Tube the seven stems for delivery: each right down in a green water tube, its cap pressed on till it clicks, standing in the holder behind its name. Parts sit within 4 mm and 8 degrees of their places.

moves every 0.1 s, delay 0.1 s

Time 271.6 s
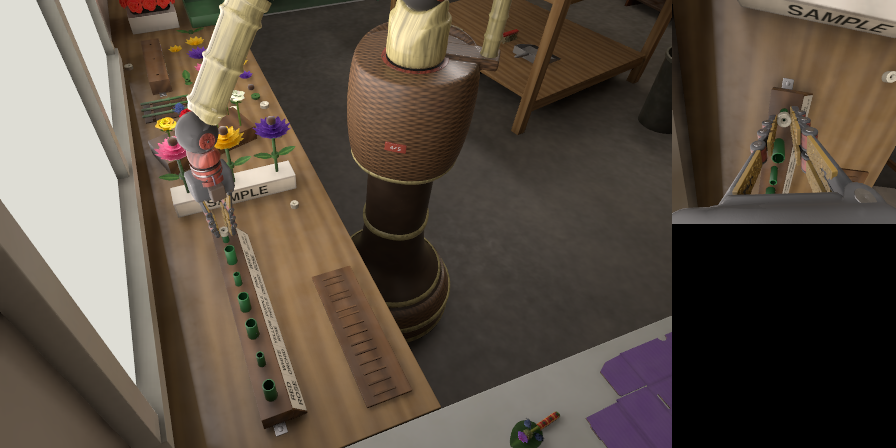C547 R430706440500600500584500554021e483559488

R501498500
hold
hold
hold
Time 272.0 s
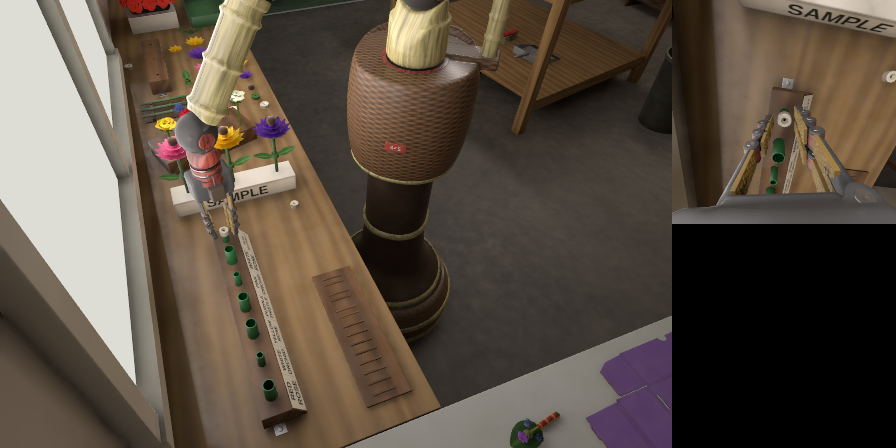C547 R430706440500600500584500554034e483559488

R501491501
R502481502500500500510
R501463506500501501500
R500448513500503500500
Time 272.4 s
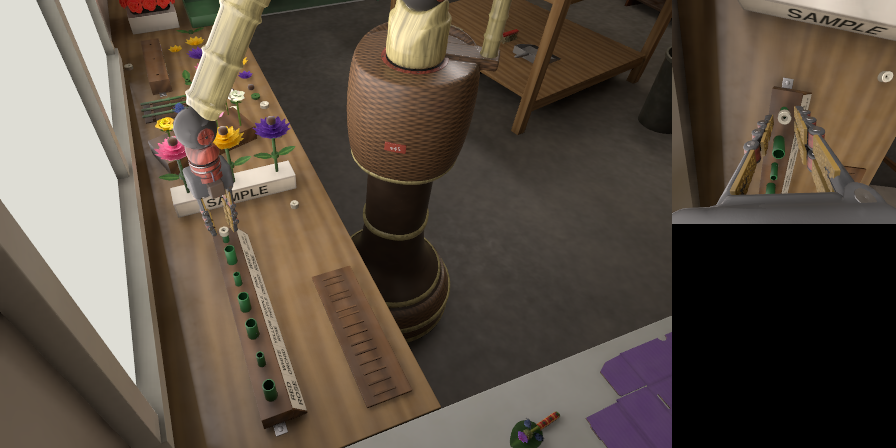C547 R430702440500600500584500554034e484557488

R498439523500504500500
R497440534500505500500
R496445544500505500500
R495450549500505499500
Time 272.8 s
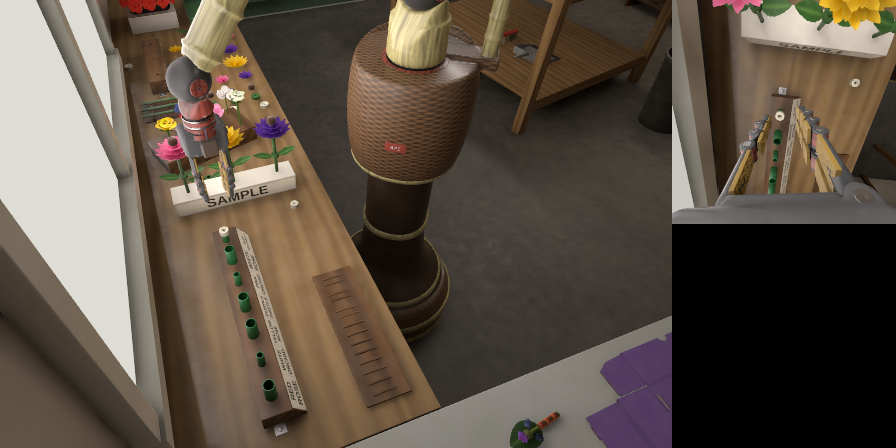C547 R429680450499600500587501549044e489541498

R495457555501505499500
R494463559501505499500
R494468562501505499500
R494472564501506500500
